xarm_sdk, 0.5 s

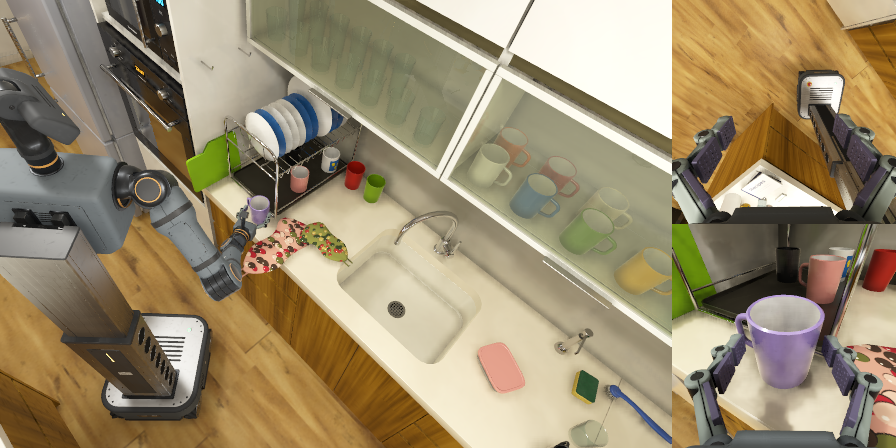R 373 -439 959, 93 -30 -20, -30 -95 0, 87. L 402 338 1271, 0 0 -100, 0 -100 0, 106. Camera -605 -552 2213, 60 -13 -79, -2 -99 15
right.set_servo_cartesian([373.1, -439.2, 959.2, -179.3, -78.2, -18.3])
right.set_gripper_position(699)
left.set_servo_cartesian([402.1, 337.7, 1271.2, -180.0, 0.1, 0.0])
left.set_gripper_position(850)

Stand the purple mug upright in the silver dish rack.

right.set_servo_cartesian([397.2, -447.4, 951.7, -179.1, -78.0, -18.7])
left.set_servo_cartesian([402.1, 337.5, 1271.2, -180.0, 0.0, 0.0])
